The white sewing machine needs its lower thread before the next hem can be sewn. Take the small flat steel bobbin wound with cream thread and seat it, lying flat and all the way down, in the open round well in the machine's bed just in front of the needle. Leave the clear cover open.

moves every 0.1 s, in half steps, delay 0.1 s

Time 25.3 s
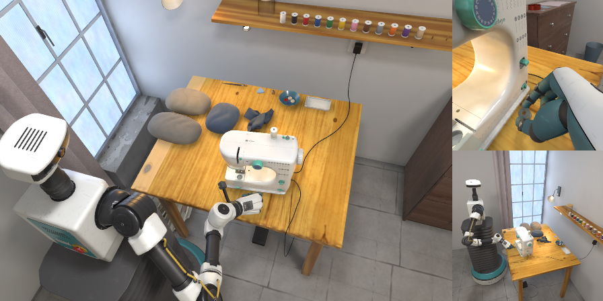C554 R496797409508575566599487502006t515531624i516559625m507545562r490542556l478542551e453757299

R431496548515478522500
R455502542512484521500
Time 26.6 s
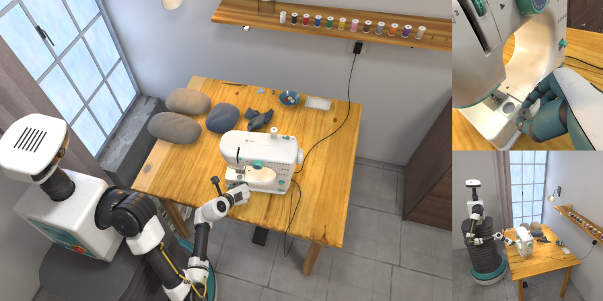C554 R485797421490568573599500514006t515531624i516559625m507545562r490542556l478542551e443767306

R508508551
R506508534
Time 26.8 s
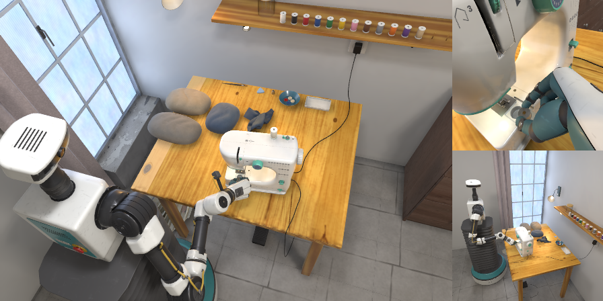C554 R486798428489568573599500514006t515531624i516559625m507545562r490542556l478542551e438774316

R502508516
R499506506
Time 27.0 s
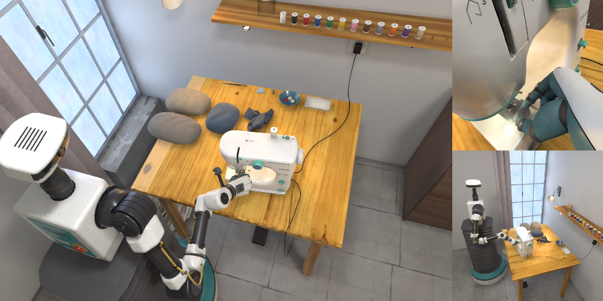C554 R487800431489568572599500514006t515531624i516559625m507545562r490542556l478542551e437776319

R498506500
R498504500
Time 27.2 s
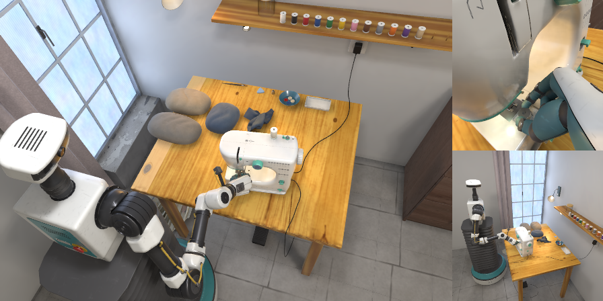C554 R487800431489568572599500514006t515531624i516559625m507545562r490542556l478542551e437776319

R498502500
hold
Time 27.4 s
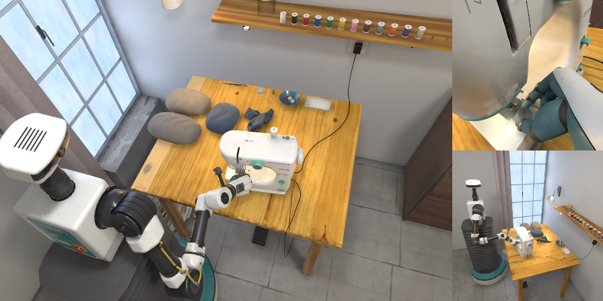C554 R487801431489568573599500514006t516531624i516559625m507545562r490542556l478542551e437776319

hold
Rt500506498i501494498
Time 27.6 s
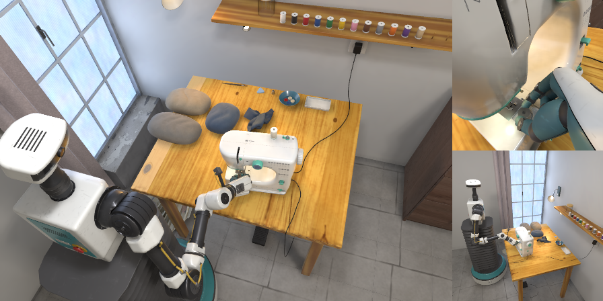C554 R487801431489568573599500514006t516531624i516559625m507545562r490542556l478542551e437776319

Rt500501500i500499500
Rt500498500i500501500
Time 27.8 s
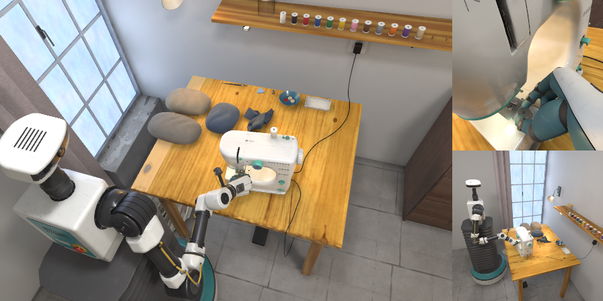C554 R487801431489568573599500514006t516531624i516559625m507545562r490542556l478542551e437776319

Rt500496500i500503500
Rt499493500i500507499m500500502r500499501l500499501
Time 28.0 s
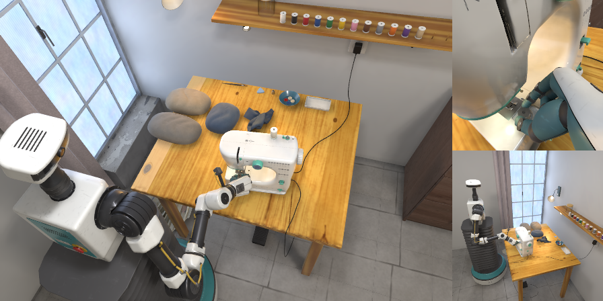C554 R487801431489568573599500514007t517530624i515561626m507545562r490542556l478542551e437776319

Rt498492500i500509499r500497503
Rt497492501i499509500m500500505r500499506l500498505
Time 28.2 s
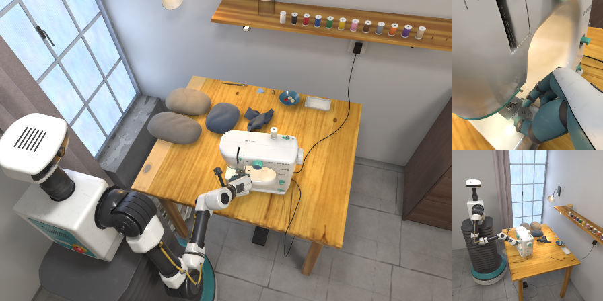C554 R487801431489568573599500514011t517528624i516562625m507545563r490542556l478542551e437776319

Rt497494501i499508501m500500506r500499505l500499504
R498498496t498500500i499503500m500499509r500500507l501499507
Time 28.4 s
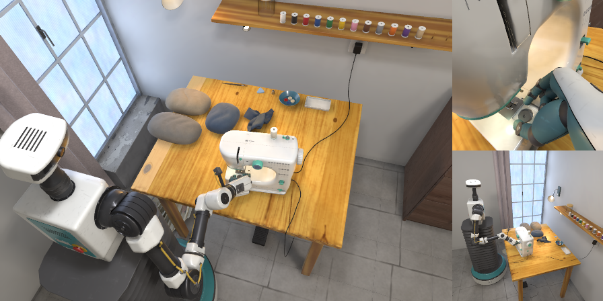C554 R487801431489568573599500514018t517524624i516568624m507545565r490540559l478540553e437776319

R494494485t499507499i500496499m500499506r500500504l501500504
R492488467500504500500t500512498i501490498m500499500r500501499l501500500
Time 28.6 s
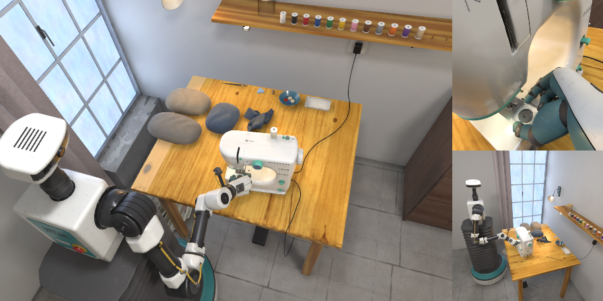C554 R487801431489568573599500514020t516522624i515571625m507544572r490540564l479539558e437775317

R488482447500508500500t500512498i501489499m500500497r500500497
R484476433500510500500i501493499m500500497r500500497
